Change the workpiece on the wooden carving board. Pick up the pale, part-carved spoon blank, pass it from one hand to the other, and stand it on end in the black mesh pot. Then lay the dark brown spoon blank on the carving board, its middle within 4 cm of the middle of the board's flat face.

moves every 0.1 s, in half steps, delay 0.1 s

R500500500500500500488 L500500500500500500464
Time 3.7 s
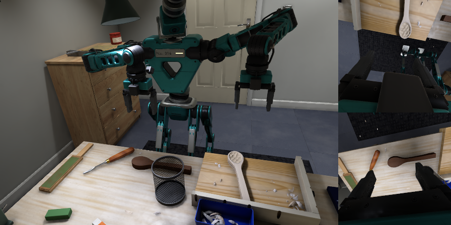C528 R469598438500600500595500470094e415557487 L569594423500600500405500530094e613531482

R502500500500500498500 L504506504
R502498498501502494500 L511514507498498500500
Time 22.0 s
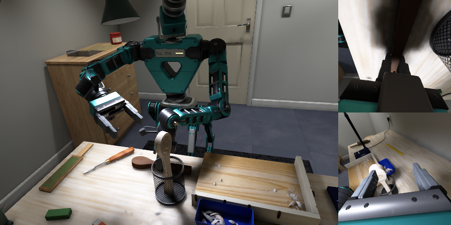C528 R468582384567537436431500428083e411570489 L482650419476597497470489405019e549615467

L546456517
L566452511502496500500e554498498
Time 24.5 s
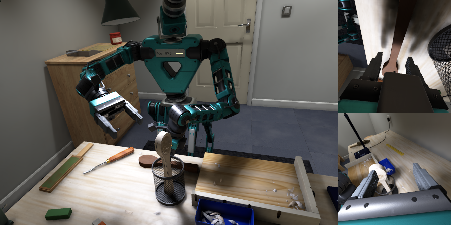C528 R468582384567537436431500428083e411570490 L490644420474596508469500405057e557611463

L496516502
L494522503
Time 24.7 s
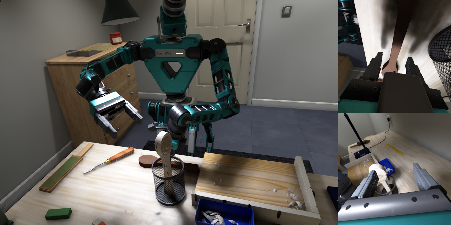C528 R468582384567537436431500428083e411570490 L490645420474596508469500405057e557611463

L494524503
L496522502500502498460
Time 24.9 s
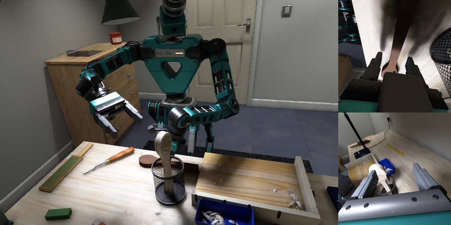C528 R468582384567537436431500428083e411570489 L490646420474596508469500405057e557612463

L496516500500502498460
L496510500500500500460
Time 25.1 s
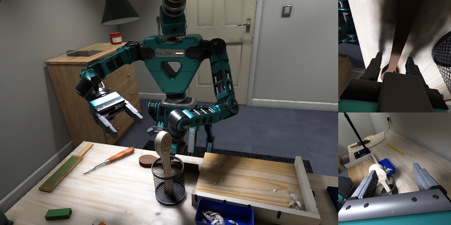C528 R468582384567537436431500428083e411570489 L489649421475596509469500405057e557612464

L498506500500500502460
L500502500500500500460
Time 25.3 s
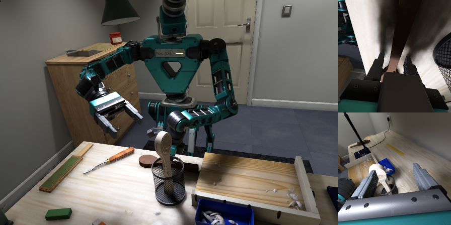C528 R468582384567537436431500428083e411570489 L489651421475596509468500405043e556612464

L500500500500500500466
hold
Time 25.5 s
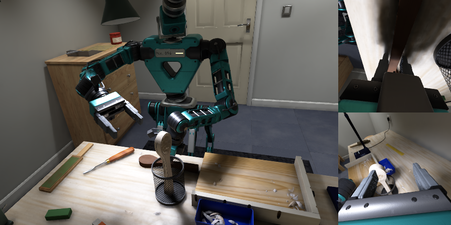C528 R468582384567537436431500428083e411570489 L489651421475596509468500405025e556613464

hold
hold
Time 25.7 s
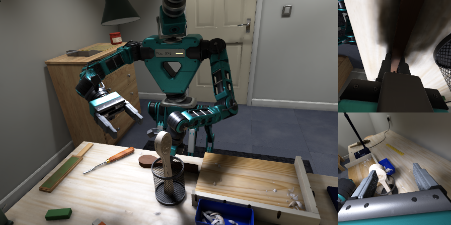C528 R468582384567537436431500428083e411570489 L489651421475596509468500405019e556613464

L504488502
L510476501
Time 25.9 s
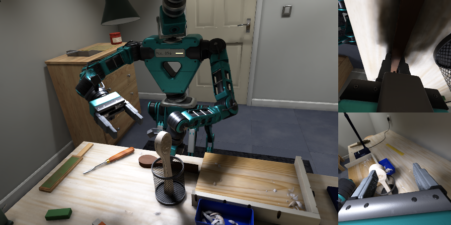C528 R468582384567537436431500428083e411570489 L489651421475596509468500405019e556613464

L522458500
L536444498
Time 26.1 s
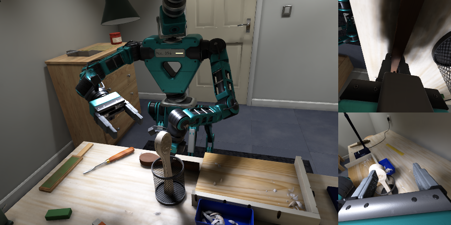C528 R468582384567537436431500428083e411570489 L490647421475596509468500405019e557612464

L555438490e541480488
L569442483500498500500e556468482
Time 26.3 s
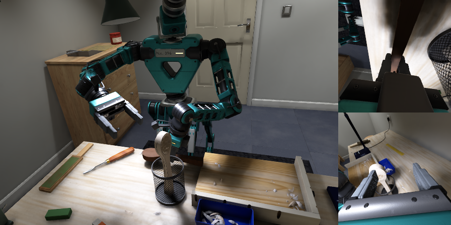C528 R468582384567537436431500428083e411570489 L495641421474596508468500405019e560611463

L580454474500496500500e569460483
L585466469500494500500e573456486
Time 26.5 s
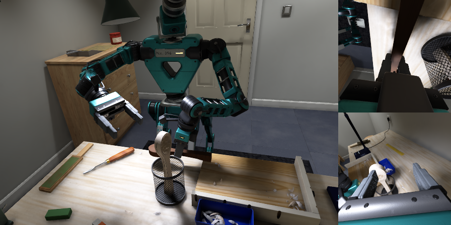C528 R468582384567537436431500428083e411570489 L503635418475596508469500405019e566608461

L585476465502486500500e566466497
L581484463500478500500e553480505
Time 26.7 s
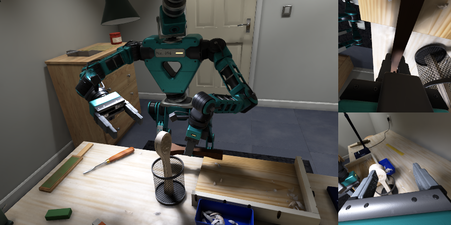C528 R468582384567537436431500428083e411570490 L513631415475596507472500404019e574603460

L576492462500470500500
L575498464500466500500
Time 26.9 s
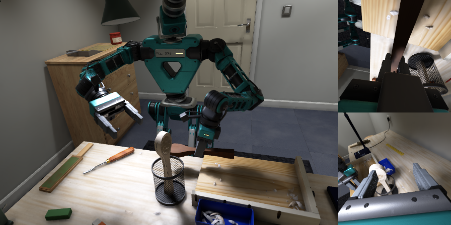C528 R468582384567537436431500428083e411570490 L522630410474596505482500402019e580601460

L573504464500464500500
L572508462500464500500
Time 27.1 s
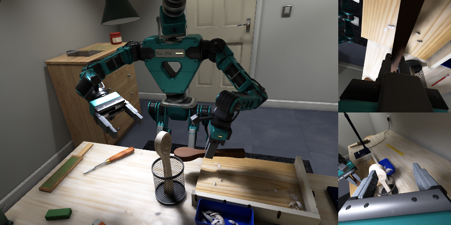C528 R468582384567537436431500428083e411570489 L530630407473596501495500400019e585600462

L570512460500464500500
L570516460500464500500
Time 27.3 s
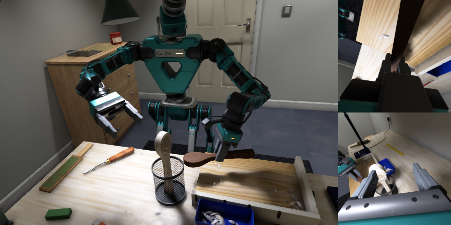C528 R468582384567537436431500428083e411570489 L538631402473596498509500400019e588600464

L568522461500464498500
L563530463498466498500
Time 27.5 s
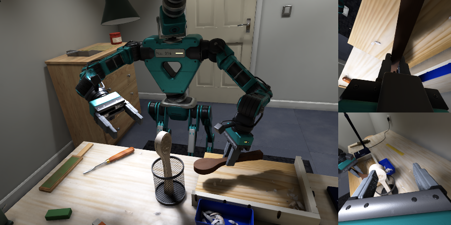C528 R468582384567537436431500428083e411570489 L544633399473596495520500402019e591599465

L553538466498472500500
L543544471500478500500
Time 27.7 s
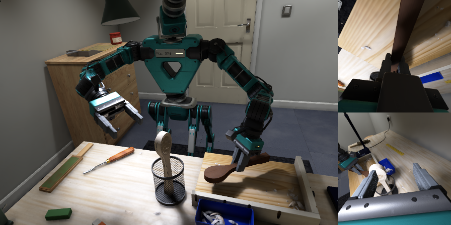C528 R468582384567537436431500428083e411570489 L551636395475596491533500405019e592599466

L528544481500486500500
L515536488500492500500
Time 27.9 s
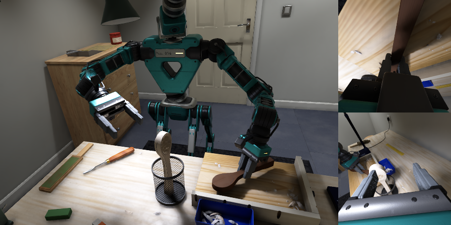C528 R468582384567538436431500428083e411570489 L557642391476596489542500409019e592600466

L508522495
L502512500
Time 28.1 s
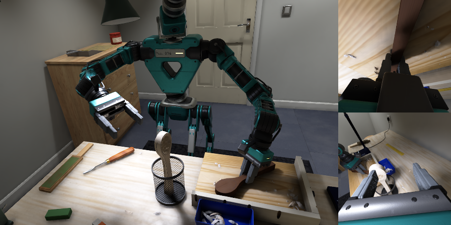C528 R468582384567538436431500428083e411570489 L558645390476596489544500410019e592601467

hold
hold
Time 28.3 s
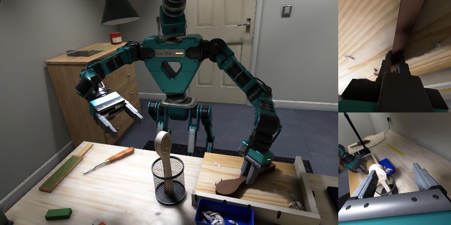C528 R468582384567537436431500428083e411570489 L558646390476596488544500410019e592601467

hold
L498504500500500500523
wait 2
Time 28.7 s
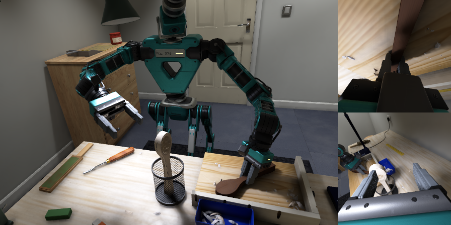C528 R468582384567537436431500428083e411570489 L558646390476596488544500410020e592601467

hold
hold
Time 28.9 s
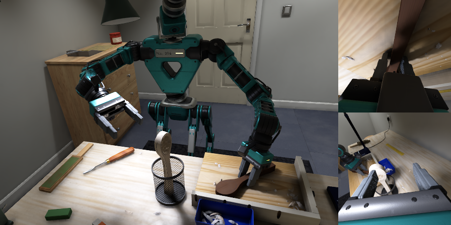C528 R468582384567538436431500428083e411570489 L558647390476596488544500410038e592602467

hold
L502494502
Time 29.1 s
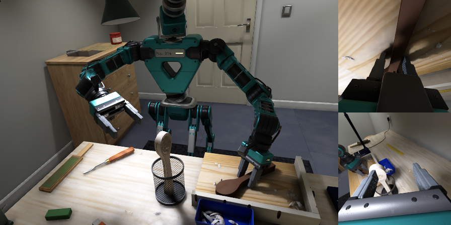C528 R468582384567537436431500428083e411570489 L558647390476596488544500410042e592602467

L504484504
L509466507
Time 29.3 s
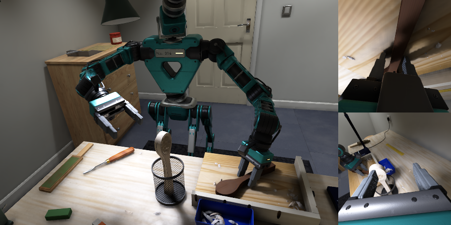C528 R468582384567537436431500428083e411570489 L558646390476596488544500410042e592601467

L511448513
L516432522500500500516
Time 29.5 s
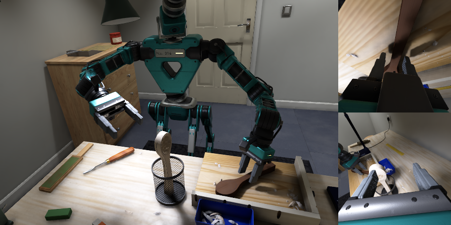C528 R468582384567537436431500428083e411570489 L559641391476596488544500410042e593601467

L519422530
L518422534
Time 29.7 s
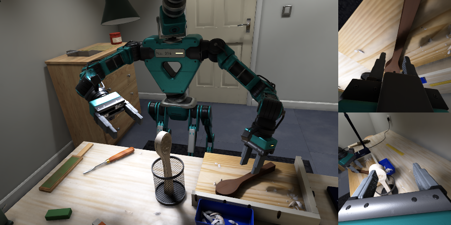C528 R468582384567537436431500428083e411570489 L561633394476596488544500410042e596599468

L514432537
L511448531
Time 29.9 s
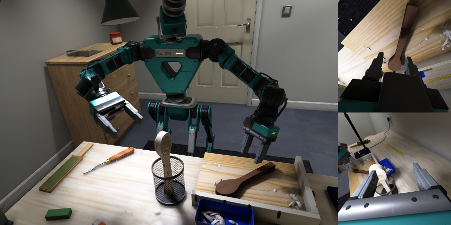C528 R468582384567537436431500428083e411570489 L563625398476596488544500410056e600596469

L508466521
L503482512
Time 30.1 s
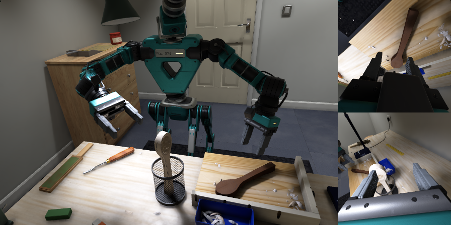C528 R468582384567537436431500428083e411570489 L564621401476596488544500410058e603595471

hold
L500500500
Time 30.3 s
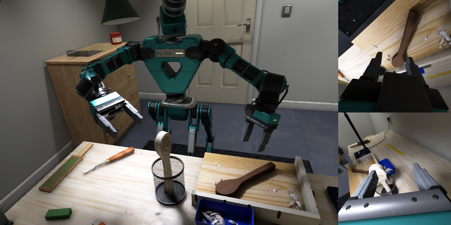C528 R468582384567537436431500428083e411570489 L564618402476596488544500410058e604594471

hold
hold
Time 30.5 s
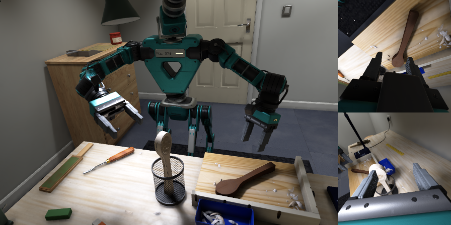C528 R468582384567537436431500428083e411570489 L564618402476596488544500410058e604594471

hold
L500500500
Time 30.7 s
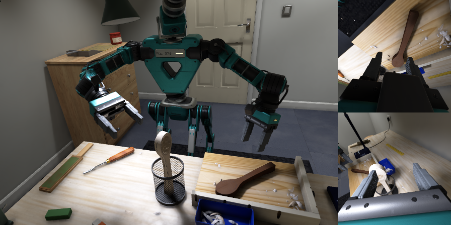C528 R468582384567537436431500428083e411570489 L564618402476596488544500410058e604594471

hold
hold
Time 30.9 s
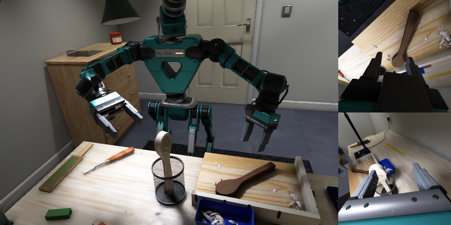C528 R468582384567537436431500428083e411570489 L564618402476596488544500410058e604594471

hold
hold
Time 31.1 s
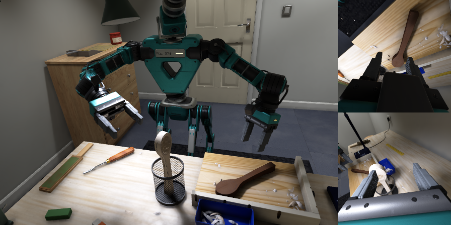C528 R468582384567537436431500428083e411570489 L564618402476596488544500410058e604594471

done
